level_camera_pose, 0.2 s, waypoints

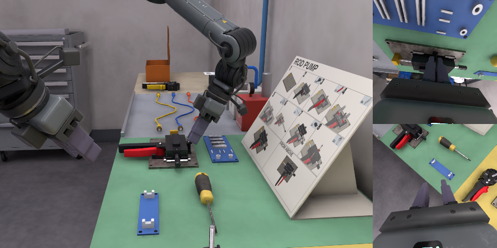R -172 218 542, 37 77 52, 82 0 -58, 32. L 20 336 920, -48 87 -7, 8 -4 -100, 8. Base. Camera 388, 0 31 95, 100 0 0
R457555386537577552582500442032 L505584480452587493508496400008 B500500500

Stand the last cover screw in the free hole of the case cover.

R457555385 L505584480452587493508496400023
